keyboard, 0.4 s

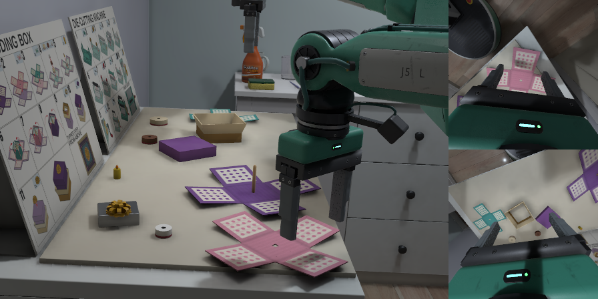R 64 141 1233, 0 100 0, -12 0 -99, 110. L 129 302 680, 0 100 1, -77 1 -64, 84. Camera 1213, 1 30 96, 100 -4 0

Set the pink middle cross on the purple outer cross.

L> f5
